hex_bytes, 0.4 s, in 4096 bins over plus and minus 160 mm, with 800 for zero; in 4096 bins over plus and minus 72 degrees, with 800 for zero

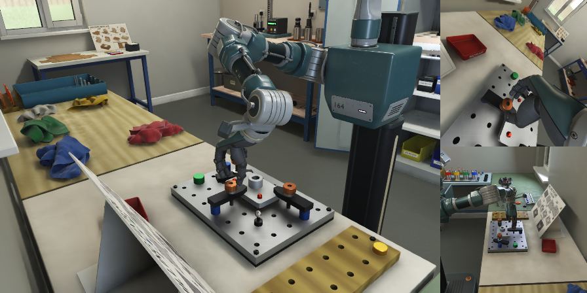R 13 401 709, 0 100 0, -62 0 78, 36, tips 15 21 124, 23 73 126, 7 72 126, -10 40 66, -21 39 59. Base. Camera 484, -2 41 91, 100 4 0

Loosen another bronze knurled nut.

8068018D4800800800951800800800800800800800800800800800800800800800800800800
